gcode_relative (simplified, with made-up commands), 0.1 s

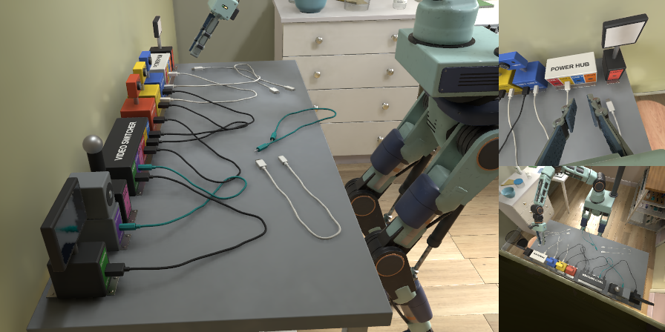R 638 -307 893, 56 10 -82, 16 -99 -1, 27. Base. Camera 516 1093 1313, -2 -86 -51, -100 3 -2

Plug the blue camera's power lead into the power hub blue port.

G91 G1 X-4.1 Y-17.7 Z-7.4 A-0.4 B-0.2 C0.3 S27.4
